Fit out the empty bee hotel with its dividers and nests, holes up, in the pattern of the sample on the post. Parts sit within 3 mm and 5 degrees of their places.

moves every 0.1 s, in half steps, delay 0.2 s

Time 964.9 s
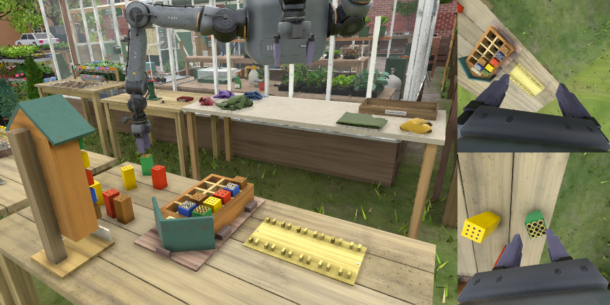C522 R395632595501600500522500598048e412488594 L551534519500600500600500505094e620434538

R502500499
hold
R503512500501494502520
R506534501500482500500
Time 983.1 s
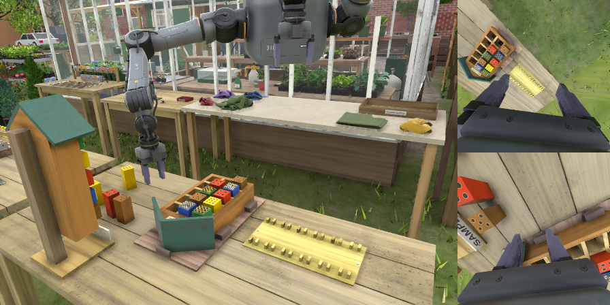C522 R423629509501600500579500562048e414515567 L551534519500600500600500505094e620434538

R395506499498516501500e503502488
R398506497500516503500
R402506496501516502500
R423510500500512500500
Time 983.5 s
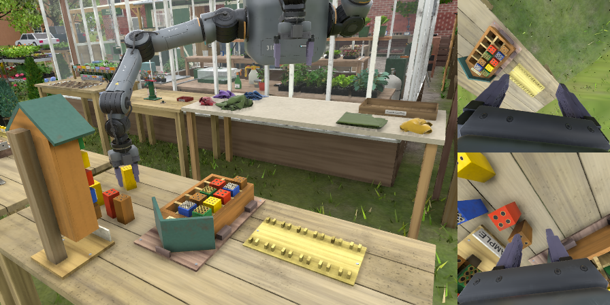C522 R399630509500600500586500552048e415515566 L551534519500600500600500505094e620434538

R446510499498508501500
R472506500
hold
hold
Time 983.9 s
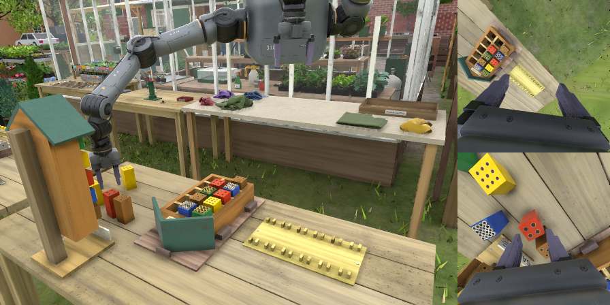C522 R384632508500600500590500544048e417520560 L551534519500600500600500505094e620434538

hold
R500508503500484500520
R498514504500468500500
R500516503500464500500
R500516500500464500500
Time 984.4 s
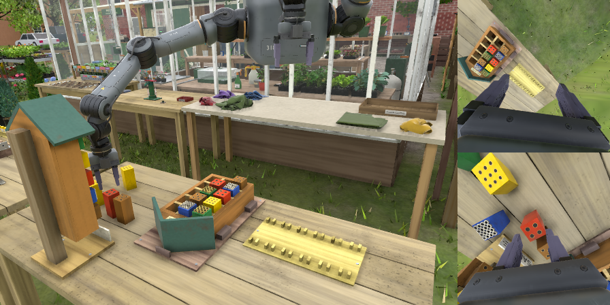C522 R384633508500600500587500549048e418521559 L551534519500600500600500505094e620434538

R498520501501472502500
R500524500500480500500
R500536500500490500500
R500544500
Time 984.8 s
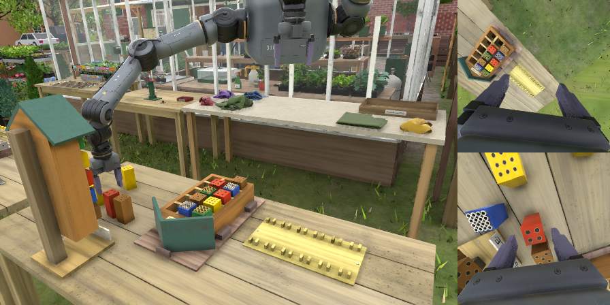C522 R383637509500600500572500570068e419523557 L551534519500600500600500505094e620434538

R502530499
hold
hold
hold
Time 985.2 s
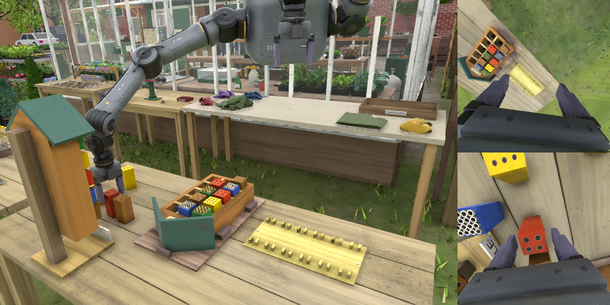C522 R384644508500600500569500573068e423529553 L551534519500600500600500505094e620434538

R501500502500500500460
R500500500500500500460
R500500500500500500460
hold
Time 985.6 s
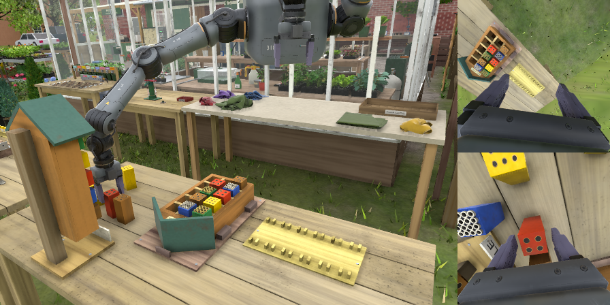C522 R383644509500600500569500573068e423529554 L551534519500600500600500505094e620434538

hold
R500500500500500500460
R500500500500500500460
R500500500500500500490
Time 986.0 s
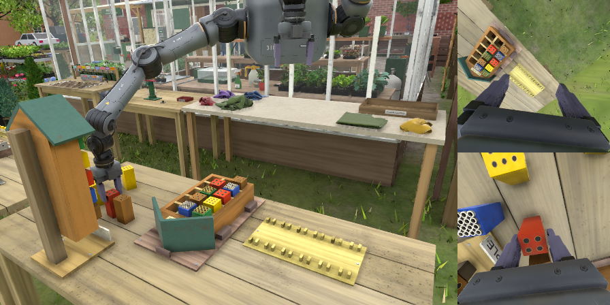C522 R383644509500600500569500573045e423529554 L551534519500600500600500505094e620434538

R500496500500500500490
R500476500500500500490
R499450498
R497422500
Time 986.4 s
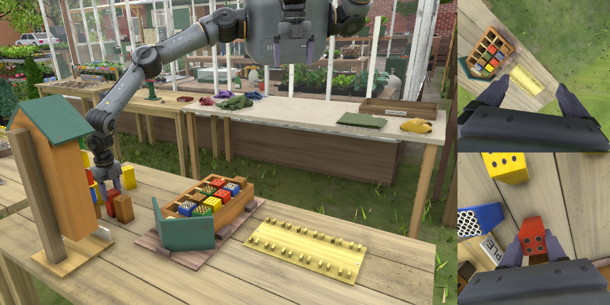C522 R384644509500600500569500573043e422529554 L551534519500600500600500505094e620434538

R500406500
R504400499
R517408492
R548434477500496500500
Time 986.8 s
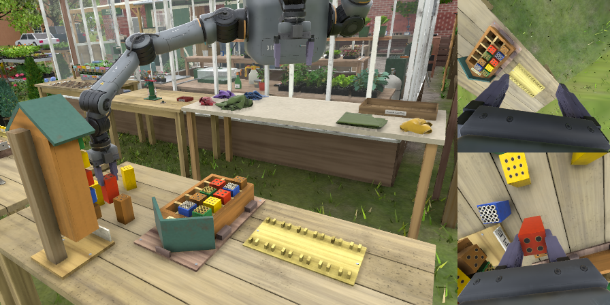C522 R383626509500600500569500573043e416518561 L551534519500600500600500505094e620434538

R580460465500492500500
R594474461502492499500
R596476460500492497500
R596482460499492498500
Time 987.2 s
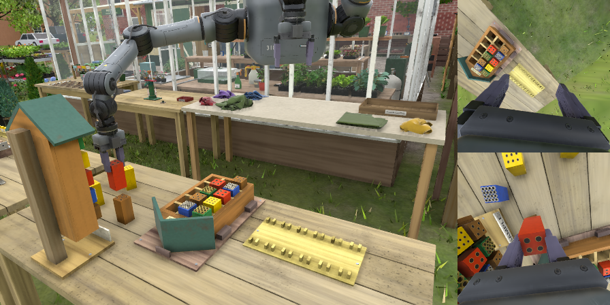C522 R396612503499600500566500575043e414510567 L551534519500600500600500505094e620434538

R596486460500492500500
R595488458500492500500e511508463
R595492458500494500500
R595500458500494500500
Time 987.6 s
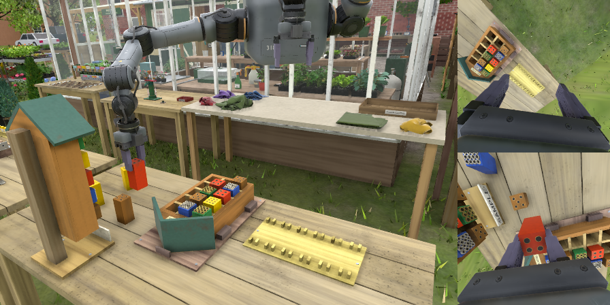C522 R418608494500600500561500579043e415512563 L551534519500600500600500505094e620434538

R596510460502492499500
R587528465500492497500
R572544471499492498500
R543550484
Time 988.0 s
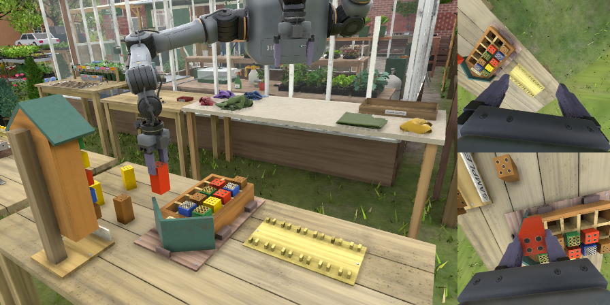C522 R439609485500600500557500582043e419515552 L551534519500600500600500505094e620434538

R517544492
R502526499
hold
hold
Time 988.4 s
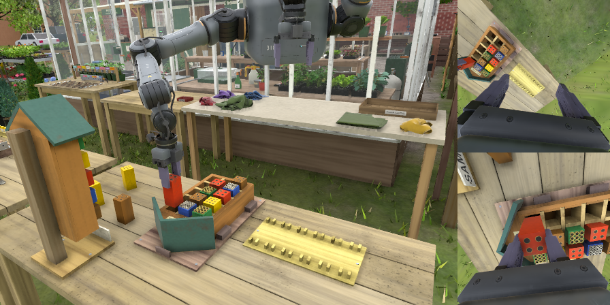C522 R447620482500600500554500584043e424522545 L551534519500600500600500504094e620434538

hold
R500508500
R500516500
R500520500
R499520498
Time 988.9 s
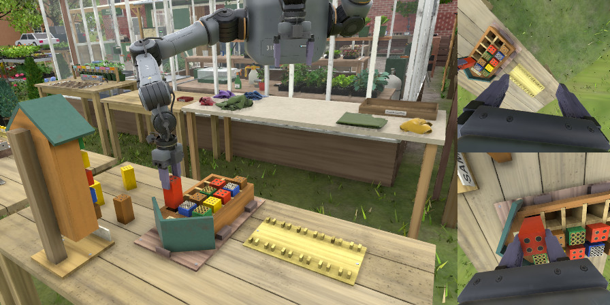C522 R447620482500600500554500584043e425522545 L551534519500600500600500504094e620434538

R500520500
R500520500
R500522500
R500524500
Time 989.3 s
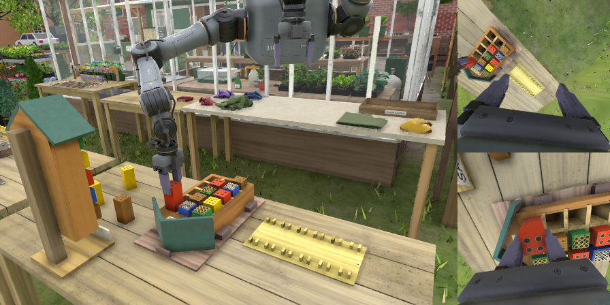C522 R447625482500600500554500584043e426524544 L551534519500600500600500505094e620434538

R500524500
R500524500
R500524500
R500524500
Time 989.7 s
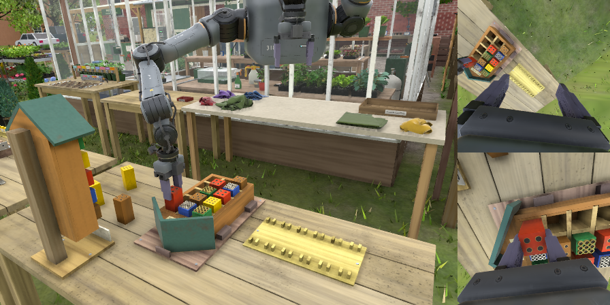C522 R447630482500600500554500584043e427527543 L551534519500600500600500505094e620434538

R500524500
R500524500
R500520500
R500516500
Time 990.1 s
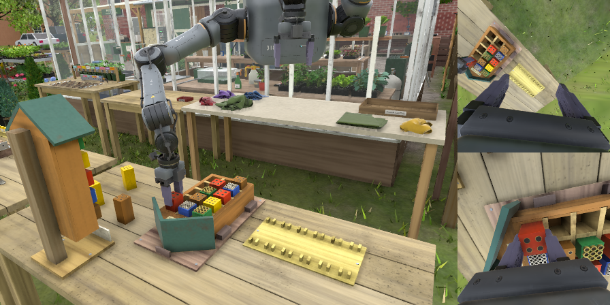C522 R447636482500600500554500584043e429529543 L551534519500600500600500505094e620434538

R500510500
hold
R499500498500500500500
hold
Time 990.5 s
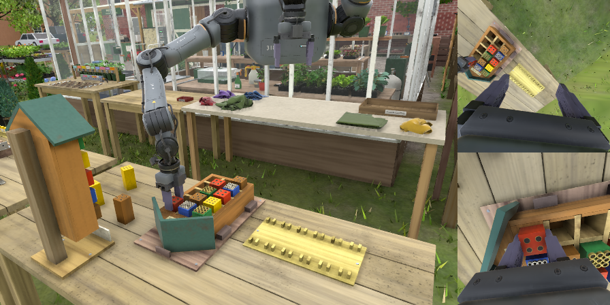C522 R447640482500600500554500584043e430531542 L551534519500600500600500505094e620434538

R500500500500500500510
R500500500500500500505
hold
hold
hold
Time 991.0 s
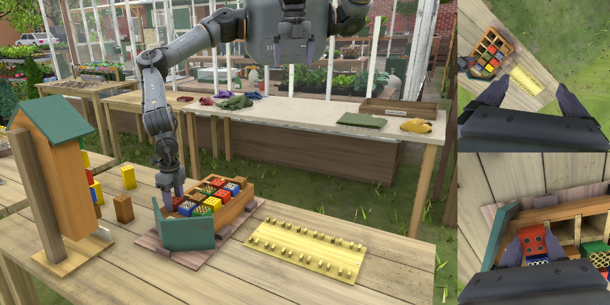C522 R447640482500600500554500584043e430531542 L551534519500600500600500505094e620434538

hold
R500494500
R500462500e487476503
R497430505e476460511
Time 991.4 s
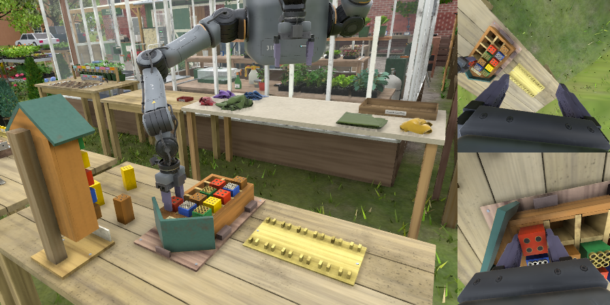C522 R447640482500600500554500584048e430531542 L551534519500600500600500505094e620434538

R477436526500504500500
R460460552500508500500
R445482572502510499500
R440494576500510500500
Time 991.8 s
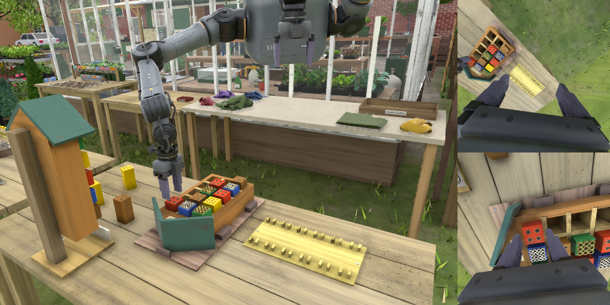C522 R445628484500600500555500583048e425524546 L551534518500600500600500505094e620434538

R438500577500510500500
R438502580500510500500
R437502578500510500500
R437502578500512500500
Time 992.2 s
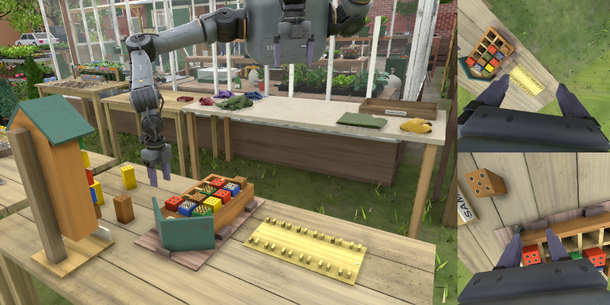C522 R432626501500600500562500579048e417517561 L551534519500600500600500504094e620434538

R437504578500512500500
R438506580500510500500
R438506577500510500500
R437506578502510499500
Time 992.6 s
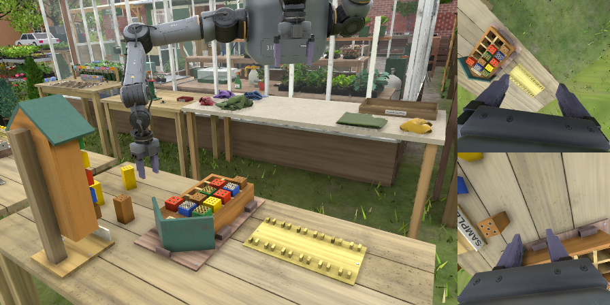C522 R417627518500600500568500573048e412508574 L551534519500600500600500505094e620434538

R438506577500510500500
R438508580500512500500
R438508580500512500500
R438508577500510500500
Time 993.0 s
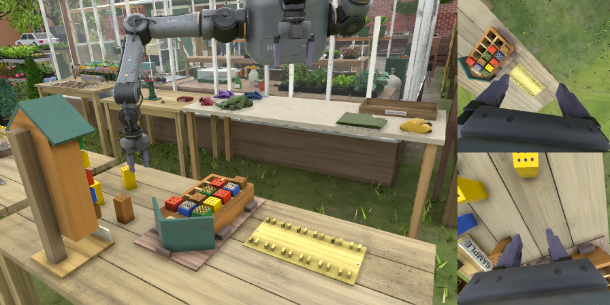C522 R404628536500600500574500567048e411500582 L551534519500600500600500505094e620434538

R439510574500510500500e500490523
R443512570500510500500e500500516
R457512555e501498504
R470510536498504501500
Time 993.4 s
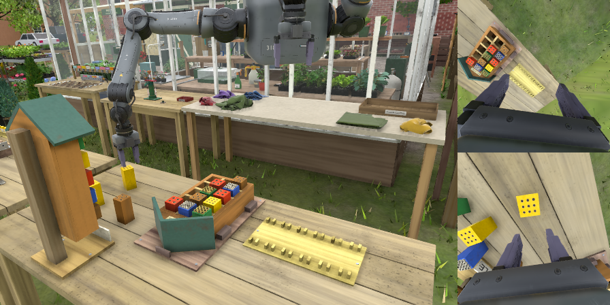C522 R390630553500600501579500561048e411496587 L551534519500600500600500505094e620434538

R486508518
R495500504
R500500500
hold
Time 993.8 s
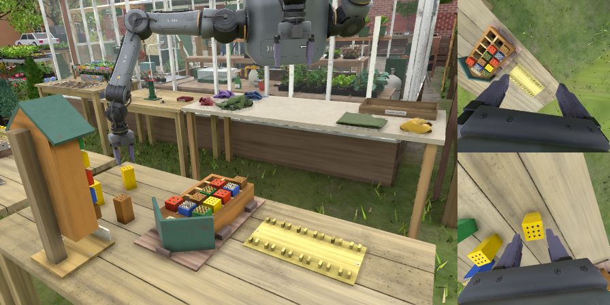C522 R383632562500600500582500558048e411496587 L551534519500600500600500505094e621435539

R500506500502500499520
R502526499
R503548500
R501554502
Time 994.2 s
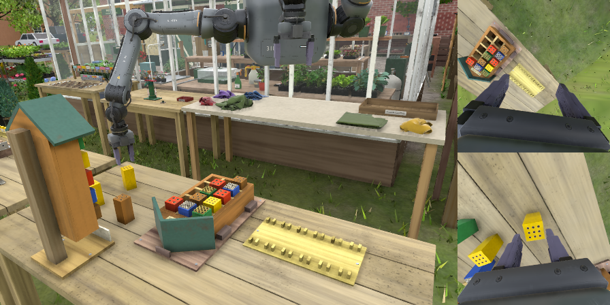C522 R383633562500600500582500558048e411497587 L551534519500600500600500505094e620435539

R500546500
R500526500
R500508500
R498500501
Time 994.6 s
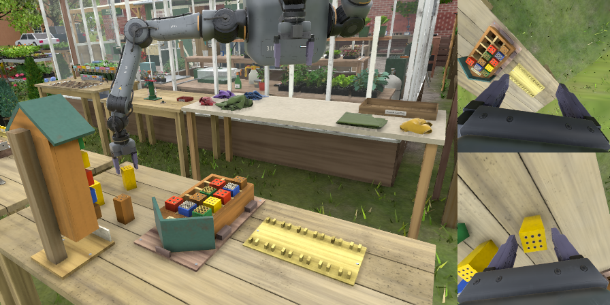C522 R383643562501600500582499558068e411506582 L551534519500600500600500505094e620435539

hold
hold
hold
R500500500500500500460
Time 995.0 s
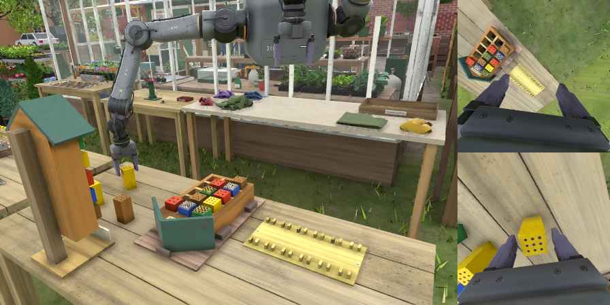C522 R383644562500600500582499558068e411506581 L551534519500600500600500505094e620435539

R500500500500500500460
R500500500500500500460
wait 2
R500500500500500500460
R500500500500500500460
R500500500500500500490
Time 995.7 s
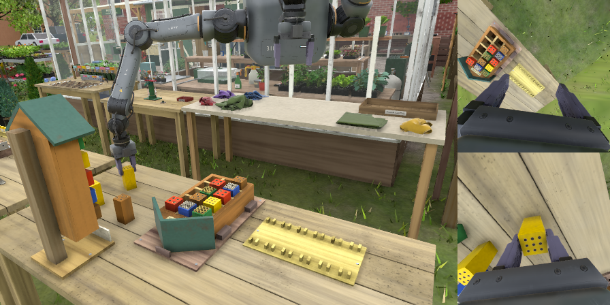C522 R383644562500600500582500558044e411506581 L551534519500600500600500505094e620435539

R502488499500500500490
R505464496500500500490
R520450484498496501500
R551452462500492500500
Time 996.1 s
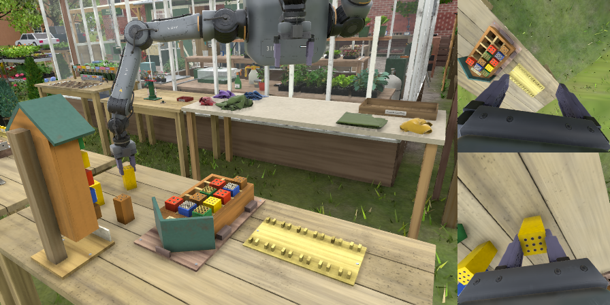C522 R383643562501600500582499558043e411506582 L551534519500600500600500505094e620435539

R576460445500490500500
R584464439500488500500
R585468440500488500500
R585470440500488500500
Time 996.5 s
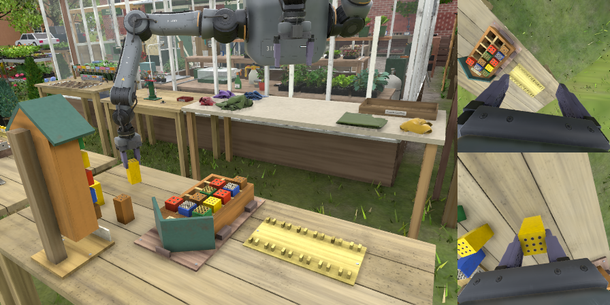C522 R394633554500600500578500562043e411497586 L551534519500600500600500505094e620435539

R585472440502488499500
R585474440502488499500
R587476439499488498500
R587478439499488498500
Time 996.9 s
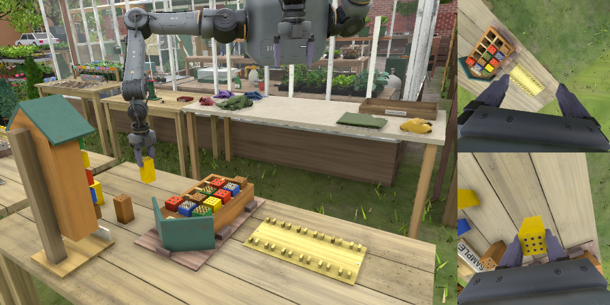C522 R413626541500600500572500569043e411496586 L551534519500600500600500505094e620435539

R587478439500488500500
R587478439500488500500
R587480439500488500500
R587482439502488499500e513544436
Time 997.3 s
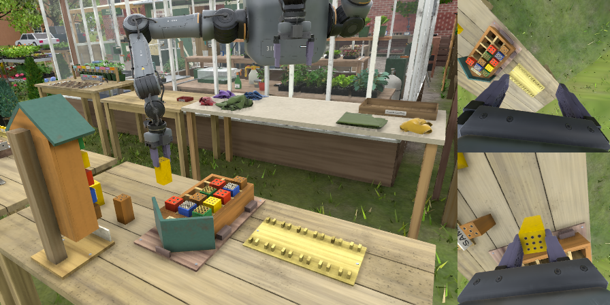C522 R432621528500600500565500576043e411503579 L551534519500600500600500505094e620435539

R588486438502488499500
R586490437500488500500
R570504453500492500500
R544518468500496500500
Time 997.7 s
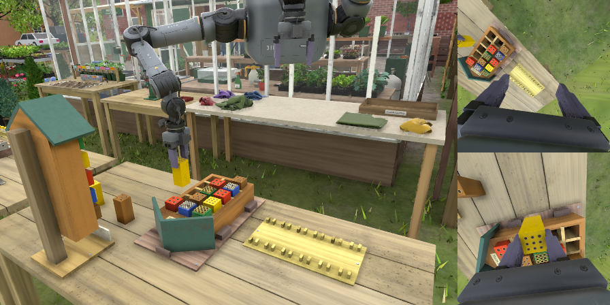C522 R452617514500600500558500581043e414512566 L551534519500600500600500505094e620434538

R519520485
R508510497
R500502500
hold
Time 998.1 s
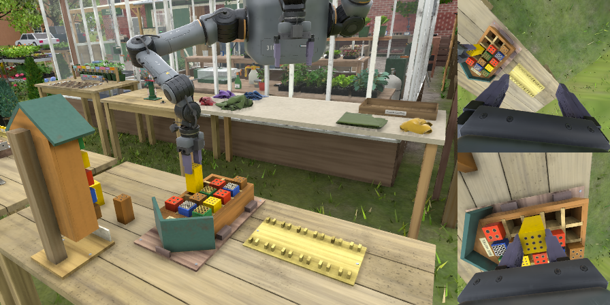C522 R462620506500600501555500584043e419520556 L551534519500600500600500504094e620434538

hold
R500504500
R500508500
R500514500
R500518500
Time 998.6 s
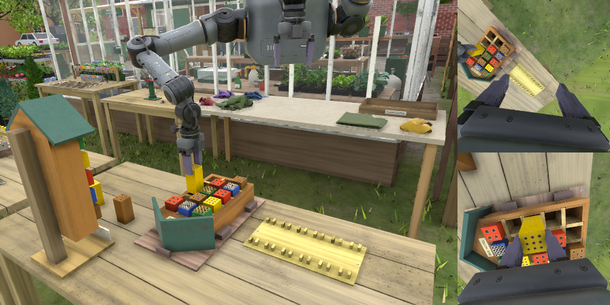C522 R462620506500600500555500584043e419520556 L551534519500600500600500505094e620434538

R500520500
R500520500
R500522500
R500524500497500500500
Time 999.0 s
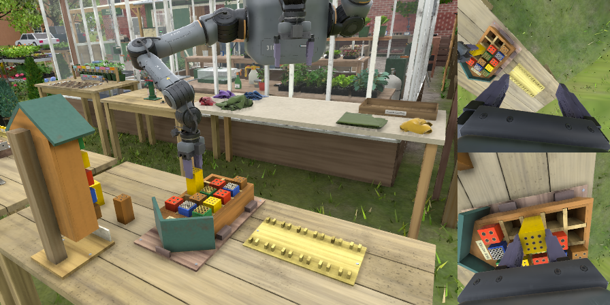C522 R462624506500600500555500584043e420522555 L551534519500600500600500505094e620434538

R500524500
R500524500
R500524500
R500524500
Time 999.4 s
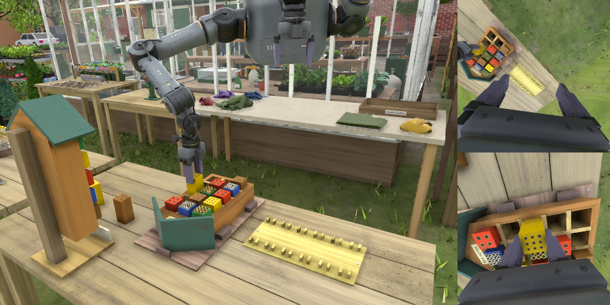C522 R462629506500600500554500584043e420524555 L551534519500600500600500505094e620434538

R500524500
R500522500
R500520500
R500518500
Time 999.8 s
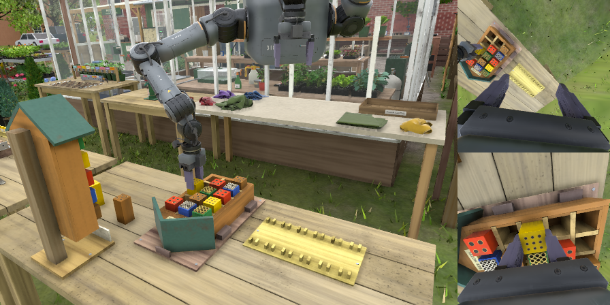C522 R462635506500600499555500584043e421527554 L551534519500600500600500505094e620434538

R500510500
hold
hold
R500502500500500500510
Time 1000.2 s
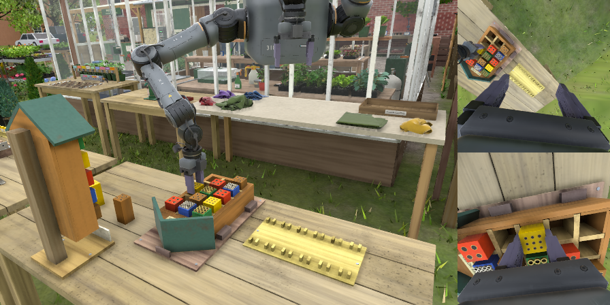C522 R463639506500600499554500584043e422528554 L551534519500600500600500505094e620434538

R500502500500500500505
hold
hold
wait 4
R500478500
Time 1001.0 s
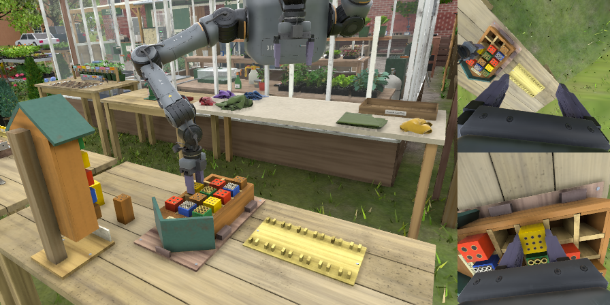C522 R462639506500600500555500584048e422528553 L551534519500600500600500505094e620434538

R500442500
R480434498
R448456493
R423482492
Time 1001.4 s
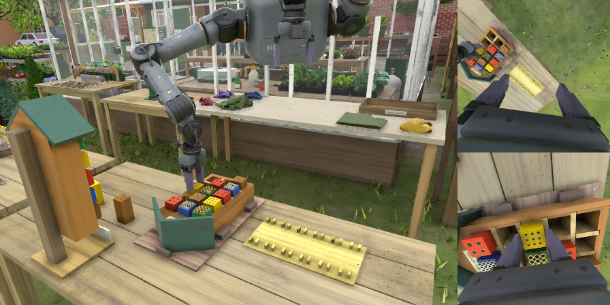C522 R463633506500600500555500584048e421526555 L551534519500600500600500505094e620434538

R412496488
R406502488500502500500
R404504489
R404506489e495486504
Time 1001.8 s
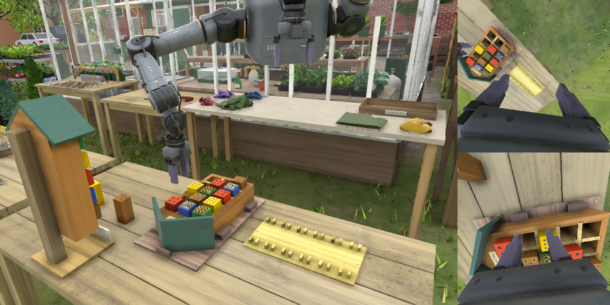C522 R447627504500600500555500584048e417519560 L551534519500600500600500505094e620434538

R404508489
R405506486500502500500
R406508490501502502500
R407510489
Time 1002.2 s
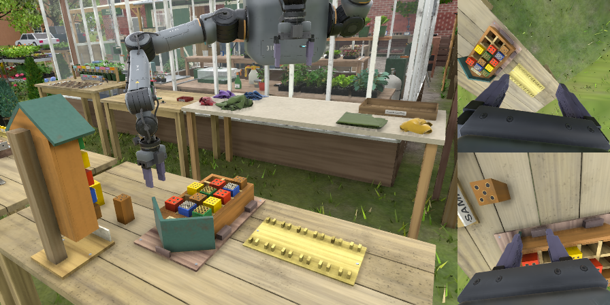C522 R426628501501600500555500583048e416517562 L551534519500600500600500505094e620435538

R410512490
R426512490500502500500
R447512494
R469508496
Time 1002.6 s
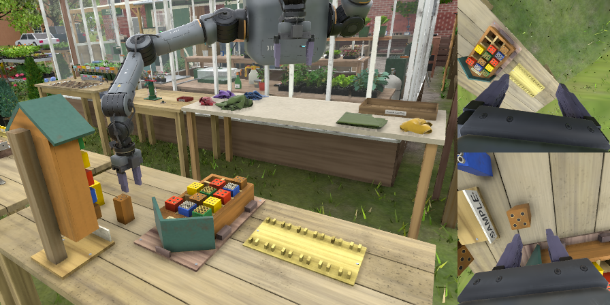C522 R405630499500600500556500583048e418519558 L551534519500600500600500505094e620434538

R486504498
hold
hold
hold
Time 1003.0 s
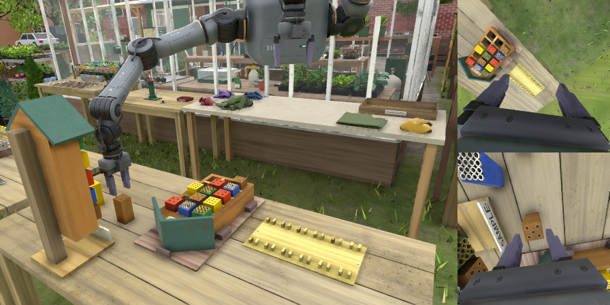C522 R397632498501600500557499582048e420522555 L551534519500600500600500505094e620434538

R500526500498500501520
R500550500
R503556500
R499546498
